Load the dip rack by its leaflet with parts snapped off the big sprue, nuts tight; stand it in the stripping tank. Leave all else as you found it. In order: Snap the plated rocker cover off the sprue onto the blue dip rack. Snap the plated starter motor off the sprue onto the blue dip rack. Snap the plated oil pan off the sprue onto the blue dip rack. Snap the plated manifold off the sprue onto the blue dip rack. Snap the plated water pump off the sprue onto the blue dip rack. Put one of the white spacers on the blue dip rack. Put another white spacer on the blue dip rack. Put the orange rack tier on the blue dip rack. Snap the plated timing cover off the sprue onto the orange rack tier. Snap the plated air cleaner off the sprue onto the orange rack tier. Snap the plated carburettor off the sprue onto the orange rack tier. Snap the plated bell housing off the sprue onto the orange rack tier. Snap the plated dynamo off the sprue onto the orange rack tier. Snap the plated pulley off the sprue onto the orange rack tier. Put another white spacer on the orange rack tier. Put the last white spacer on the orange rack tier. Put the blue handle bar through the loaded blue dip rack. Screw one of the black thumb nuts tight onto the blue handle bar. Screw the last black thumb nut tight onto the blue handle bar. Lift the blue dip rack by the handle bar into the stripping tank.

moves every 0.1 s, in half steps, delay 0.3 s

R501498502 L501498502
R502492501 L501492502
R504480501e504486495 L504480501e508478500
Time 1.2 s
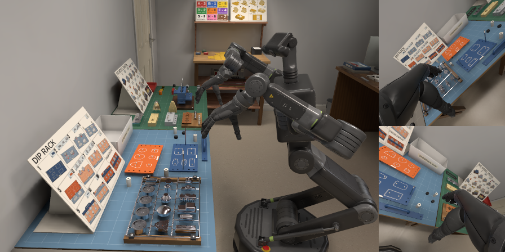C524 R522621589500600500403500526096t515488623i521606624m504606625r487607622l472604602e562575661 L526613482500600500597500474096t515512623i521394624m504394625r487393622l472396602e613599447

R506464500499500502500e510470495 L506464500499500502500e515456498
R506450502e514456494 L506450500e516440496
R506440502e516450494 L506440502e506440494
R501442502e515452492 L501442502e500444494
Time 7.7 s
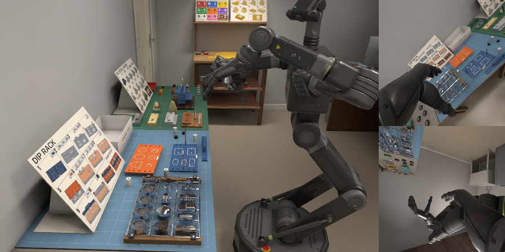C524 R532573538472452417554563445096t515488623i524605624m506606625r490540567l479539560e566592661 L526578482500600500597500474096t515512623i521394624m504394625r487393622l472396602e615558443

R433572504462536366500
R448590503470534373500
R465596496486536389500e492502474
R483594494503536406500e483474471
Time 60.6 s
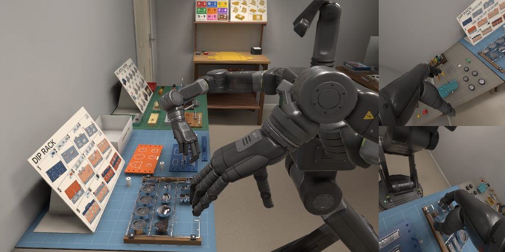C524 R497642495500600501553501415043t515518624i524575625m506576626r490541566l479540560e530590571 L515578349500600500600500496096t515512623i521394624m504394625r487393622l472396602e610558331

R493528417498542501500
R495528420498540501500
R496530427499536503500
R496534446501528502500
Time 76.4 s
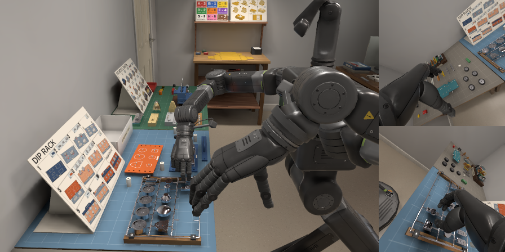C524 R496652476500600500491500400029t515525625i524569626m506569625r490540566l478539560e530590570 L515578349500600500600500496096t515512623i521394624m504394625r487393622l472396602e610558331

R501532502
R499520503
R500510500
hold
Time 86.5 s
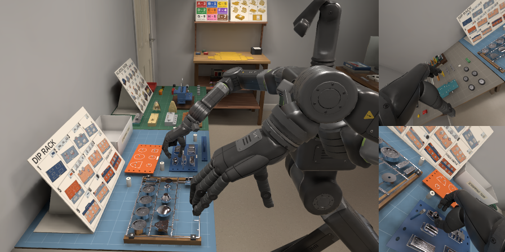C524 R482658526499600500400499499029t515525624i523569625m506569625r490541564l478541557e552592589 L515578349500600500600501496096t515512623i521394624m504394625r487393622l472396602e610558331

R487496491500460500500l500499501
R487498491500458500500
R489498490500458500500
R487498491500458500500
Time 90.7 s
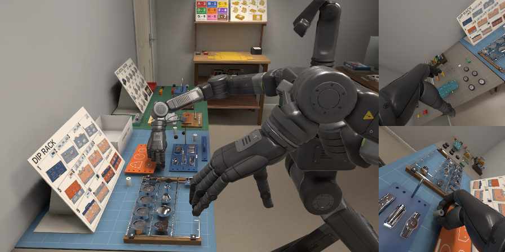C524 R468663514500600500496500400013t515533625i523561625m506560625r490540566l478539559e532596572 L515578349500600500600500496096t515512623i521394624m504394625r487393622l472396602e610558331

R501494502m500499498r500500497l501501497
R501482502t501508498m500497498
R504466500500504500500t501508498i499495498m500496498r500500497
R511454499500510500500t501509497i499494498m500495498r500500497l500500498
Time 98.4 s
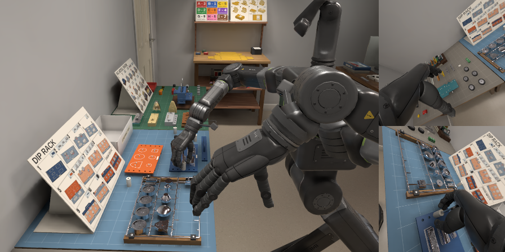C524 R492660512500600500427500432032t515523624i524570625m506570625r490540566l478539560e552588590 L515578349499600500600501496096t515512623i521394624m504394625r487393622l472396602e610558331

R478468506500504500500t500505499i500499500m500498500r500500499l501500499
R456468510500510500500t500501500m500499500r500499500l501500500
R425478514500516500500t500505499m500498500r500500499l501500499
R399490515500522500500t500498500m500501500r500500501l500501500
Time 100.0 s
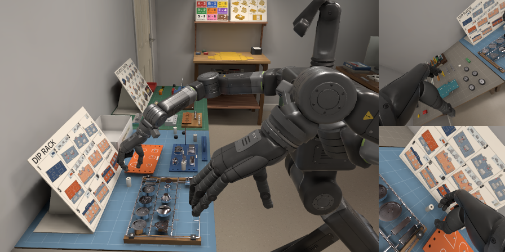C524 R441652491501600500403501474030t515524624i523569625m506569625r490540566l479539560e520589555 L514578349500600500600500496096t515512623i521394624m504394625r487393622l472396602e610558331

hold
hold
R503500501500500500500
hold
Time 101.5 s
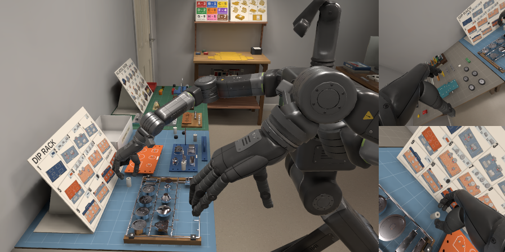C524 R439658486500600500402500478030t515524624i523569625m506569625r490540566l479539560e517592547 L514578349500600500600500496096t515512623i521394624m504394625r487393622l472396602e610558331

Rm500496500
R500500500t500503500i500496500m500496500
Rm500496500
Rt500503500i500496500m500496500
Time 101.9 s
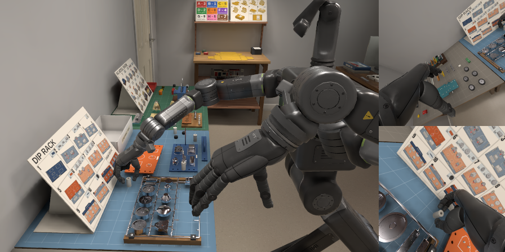C524 R439662486500600500402500478025t515527624i524567625m506566625r490540566l479539560e517594546 L514578349500600500600500496096t515512623i521394624m504394625r487393622l472396602e610558331

Rt500503500i500496500m500496500
Ri500496500m500496500
Rt500503500i500496500m500496500
Rt500499500i500496500m500501500
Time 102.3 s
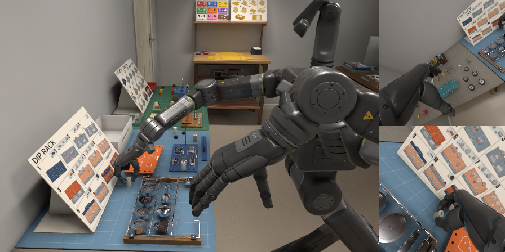C524 R439663486500600500402500478018t515530624i524563625m506562625r490540566l479539560e517595546 L514578349500600500600500496096t515512623i521394624m504394625r487393622l472396602e610558331

Ri500496500m500501500
Rt500503499i500500499m500498499l500500499
Rt501510498i499499499m500495498r500500498l500500498
Rt500508499i499499499r500500497l501500497
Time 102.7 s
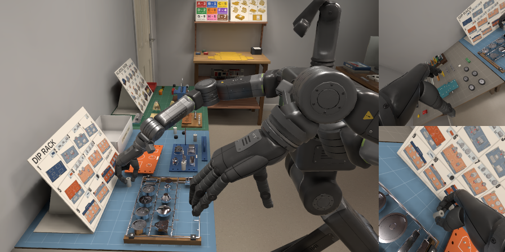C524 R439663486500600500402500478013t515531624i524558625m506559625r490540566l479539560e517594546 L514578349500600500600500496096t515512623i521394624m504394625r487393622l472396602e610558331

Ri499497500r500500497
Rt500507498i500496499m499495498r500500497l501501497
Rt500508497m499494498r500500497
Rt500509497l501500498
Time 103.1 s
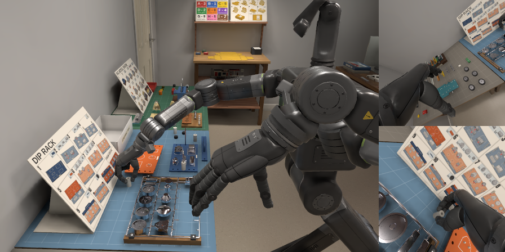C524 R439663486500600500402500478011t516532624i523558625m506559625r490540564l478539558e517594546 L514578349500600500600500496096t515512623i521394624m504394625r487393622l472396602e610558331

R501498502t500510497i499495498m500493498r500500497l500500498
R501490502l500500498
R502478504t500511497r500501497l500500498
R509464514i499496499l500501498
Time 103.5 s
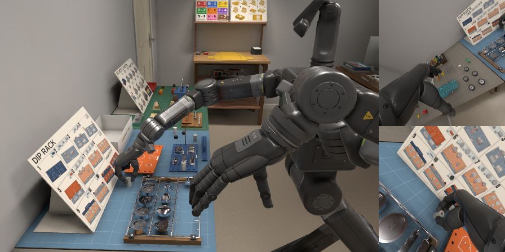C524 R439663486500600500402500478010t515532624i524557625m506558625r490540561l479540555e517594546 L514578349500600500600500496096t515512623i521394624m504394625r487393622l472396602e610558331

R520456528500502500500m500493497r500501498
R536456552500506500500r500501498e521470563
R552464575500508500500t501512497r500501499l500501499e535470583
R564470591500508500500t501513496i499495498m499492496r500501499
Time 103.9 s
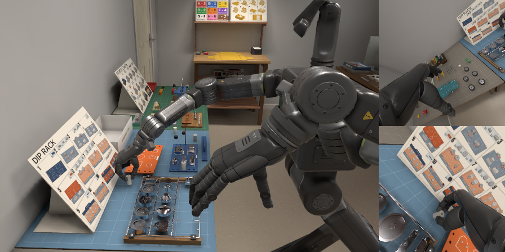C524 R439659487500600500402500478010t515532624i524556625m506558626r490541558l479540553e517593548 L514578349500600500600500496096t515512623i521394624m504394625r487393622l472396602e610558331

R568474596499508498500r499502499
R567474594499508498500
R567474597499510498500t501513496
R566474595499508498500e572478576
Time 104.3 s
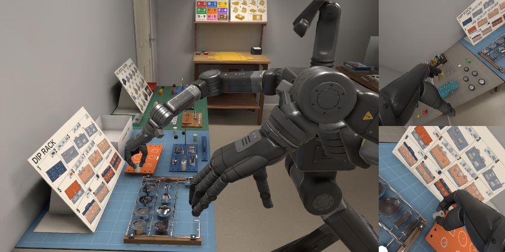C524 R448652500499600500402499482010t515533624i524556625m506558626r490542556l478541551e524588563 L514578349500600500600500496096t515512623i521394624m504394625r487393622l472396602e609558331

R566474595501508497500e580476575
R567474594502508499500e584474568
R567476597500510500500
R567474597499510498500
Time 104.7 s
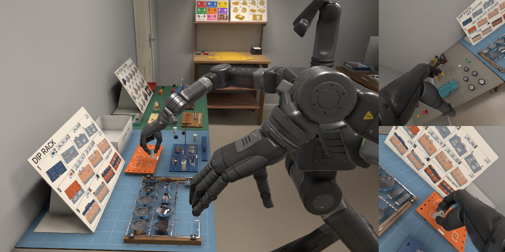C524 R460647518499600500401499488009t515533624i524556625m506558625r489543556l478542551e537585580 L515578349500600500600500496096t515512623i521394624m504394625r487393622l472396602e610558331

R566474595499508498500
R565474593501508497500
R566474595499508498500
R562474592500508500500
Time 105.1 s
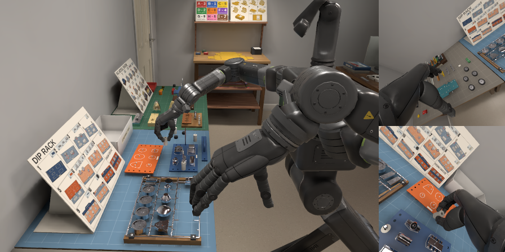C524 R473642536499600500400499494009t515533624i524556625m506558625r489543556l478542551e554581592 L515578349500600500600501496096t515512623i521394624m504394625r487393622l472396602e610558331

R560476587500508500500
R549482570
R534486552501506497500
R519492531
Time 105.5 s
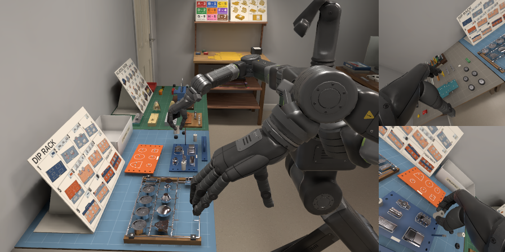C524 R486637555499600500400499500009t515533624i524556625m506558625r489543556l478542551e575578600 L515578349499600500600501496096t515512623i521394624m504394625r487393622l472396602e610558331

R507496514
hold
hold
hold
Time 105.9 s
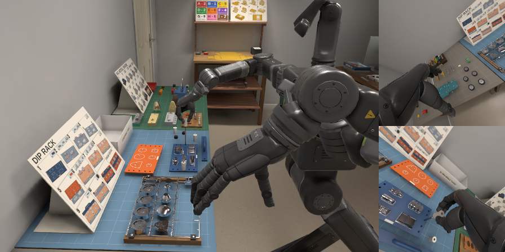C524 R493634565500600500400500503009t515533624i524556625m506558625r489543556l478542551e587577602 L515578349499600500600501496096t515512623i521394624m504394625r487393622l472396602e610558331

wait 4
R497500499
R495500498
hold
hold
hold
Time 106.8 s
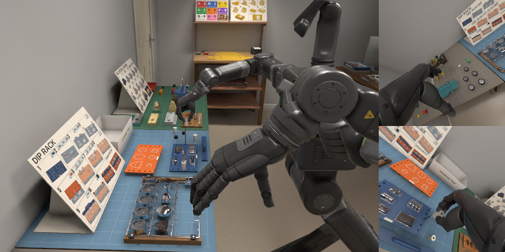C524 R494634566500600500400500504009t515533624i524556625m506558625r489543556l478542551e587577602 L515578349499600500600501496096t515512623i521394624m504394625r487393622l472396602e610558331

R498502501
R497506499t500513496m500492496
R496510500
R493512499
R493512499
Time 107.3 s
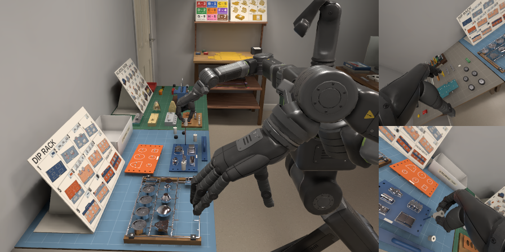C524 R493634566500600500400500504009t515533624i524556625m506558625r489543556l478542551e587577602 L515578349499600500600501496096t515512623i521394624m504394625r487393622l472396602e610558331

R495512498
R497512499
R498512501
R498512501
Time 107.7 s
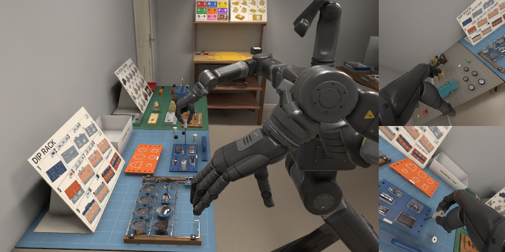C524 R493636566500600500400500504009t515533624i524556625m506558625r489543556l478542551e586577602 L515578349499600500600501496096t515512623i521394624m504394625r487393622l472396602e610558331

R498510501
hold
hold
hold
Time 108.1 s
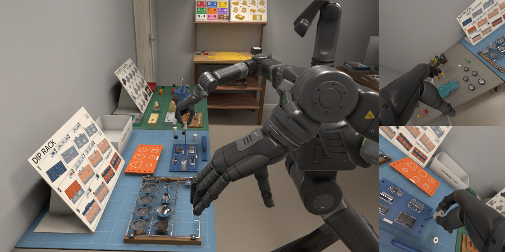C524 R493639566500600500400500504009t515533624i524556625m506557625r489543556l478542551e585577602 L515578349499600500600501496096t515512623i521394624m504394625r487393622l472396602e610558331

R498518501
R498536501
R498550501
R497552499
R497556499
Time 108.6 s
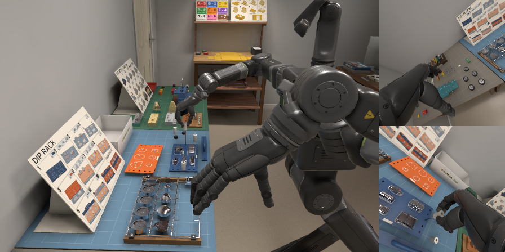C524 R493640566500600500400500504009t515533624i524556625m506558625r489543556l478542551e585577602 L515578349499600500600501496096t515512623i521394624m504394625r487393622l472396602e610558331

R497556499
R498550501
R498542501
R498534501
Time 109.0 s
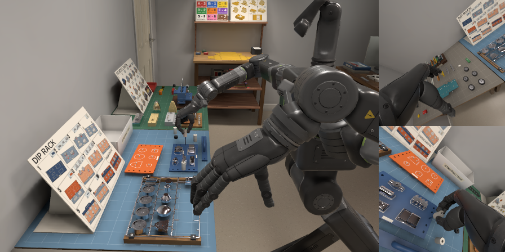C524 R493650566500600500400500504009t515533624i524556625m506557625r489543556l478542551e583579602 L515578349499600500600501496096t515512623i521394624m504394625r487393622l472396602e610558331

R498524501
R498514501
hold
hold
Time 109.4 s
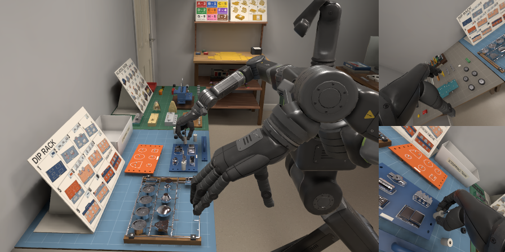C524 R493659566500600500400500504009t514533624i524556625m506557625r489543556l478542551e580581601 L515578349499600500600501496096t515512623i521394624m504394625r487393622l472396602e610558331

hold
Rt500507498i500498499m500496498
Rt500499500i500499500m500499500
Ri500501500m500501500
Rt500499500i500502500m500502500
Rt500499500i500503500m500502500
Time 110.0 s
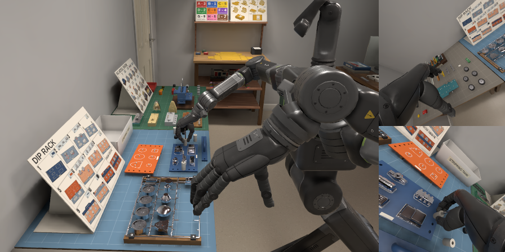C524 R493660566500600500400500504009t514533624i524556625m506558625r489543556l478542551e580582601 L515578349499600500600501496096t515512623i521394624m504394625r487393622l472396602e610558331

Rt500498500i500503500m500503500
Rt500491500i500510501m500510500r500498504l501498502
Rt501492500i500511501m500510500r500499503l501498503
Rt501495500r500498507l501498505
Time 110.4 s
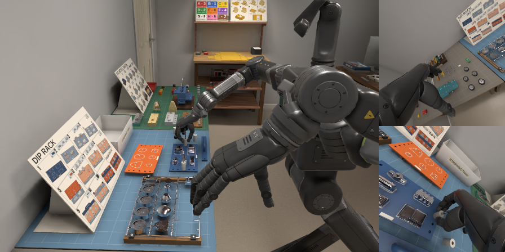C524 R493660566500600500400500504014t514530624i524558625m506560625r489543556l478542551e580582601 L515578349499600500600501496096t515512623i521394624m504394625r487393622l472396602e610558331

Ri500504500
Rr500500504
Rr500500502l500500502
Rr500500502
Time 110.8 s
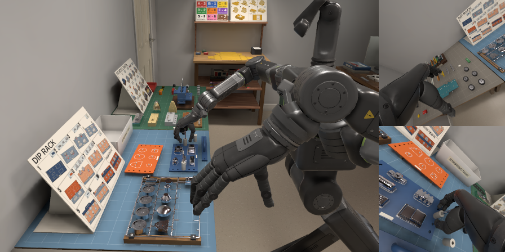C524 R493661566500600500400500504030t515523624i524568626m506569625r490542559l479540553e580582601 L515578349499600500600501496096t515512623i521394624m504394625r487393622l472396602e610558331

Rl500500502
Rr500500502
Rl501500502
Rr500499501
R498498501
R498486501
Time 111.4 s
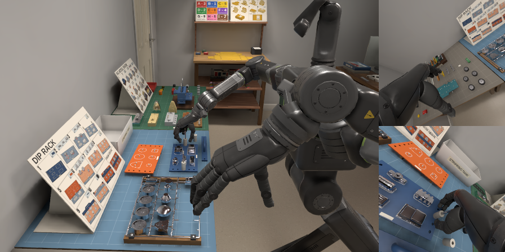C524 R493660566500600500400500504032t515523624i524570625m506570625r490541566l479539559e580582601 L515578349499600500600501496096t515512623i521394624m504394625r487393622l472396602e610558331

R496472497
R488462484e494488501
R476460465
R456466437500502500500
R440476416500504500500
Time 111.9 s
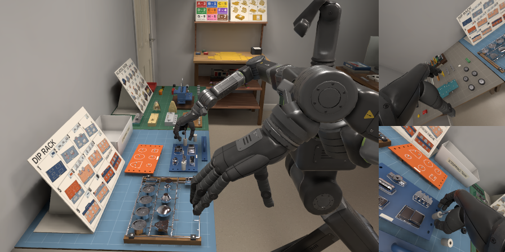C524 R492658566500600500400500504032t515523624i524570625m506570625r490540566l479539560e581581601 L515578349499600500600501496096t515512623i521394624m504394625r487393622l472396602e610558331

R423482408
R414484413500504500500
R403484423500504500500e390506451
R397484434500504500500e393502443
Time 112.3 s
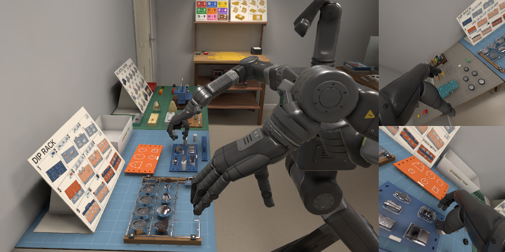C524 R484651553500600500400500505032t515523624i524570625m506570625r490540566l479539560e571581599 L515578349499600500600501496096t515512623i521394624m504394625r487393622l472396602e610558331

R393482447e402500439
R394484460500504500500e412498438
R411486472
R434490483
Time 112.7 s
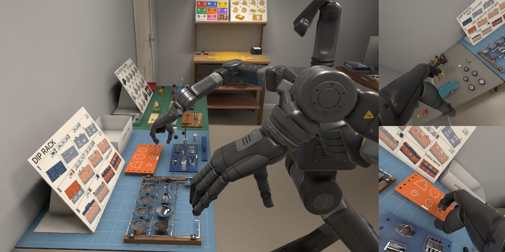C524 R465648538500600500400500508032t515523624i524570625m506570625r490540566l479539560e550583590 L515578349500600500600500496096t515512623i521394624m504394625r487393622l472396602e610558331

R463494491
hold
hold
hold
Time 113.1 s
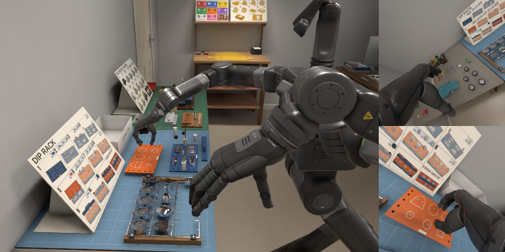C524 R449646532501600500400501509032t515523624i524570625m506570625r490540566l479539560e536583579 L514578349500600500600500496096t515512623i521394624m504394625r487393622l472396602e610558331

hold
hold
hold
hold
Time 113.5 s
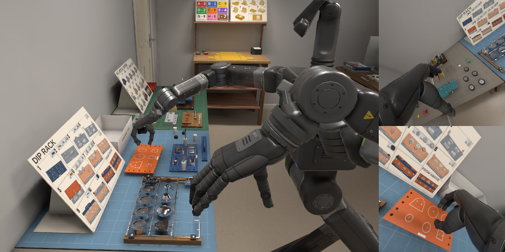C524 R449646532500600500400500509032t515523624i524570625m506570625r490540566l479539560e535583578 L515578349500600500600500496096t515512623i521394624m504394625r487393622l472396602e610558331

R502500504
hold
hold
R501498502
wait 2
Rt500498500i500504500m500501500
Rt500485502i500519500m500511501r500500505l500500501
Rt500464498i499540493m500529498r499508526l500500515
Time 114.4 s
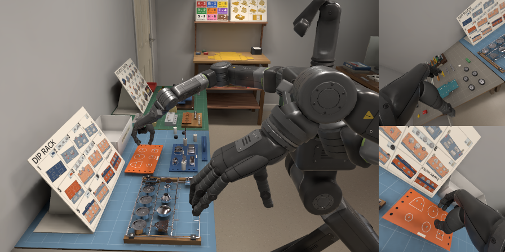C524 R449646532500600500400500509032t515523624i524570625m506570625r490540566l479539560e535583578 L515578349500600500600500496096t515512623i521394624m504394625r487393622l472396602e610558331

Rt500450487i498548486m499545491r495546548l496519539
Rt499456481i497540482m498547483r494575538l492560540
Rr498582511l489581512
Rt500490491i499510493r502552491l494565489
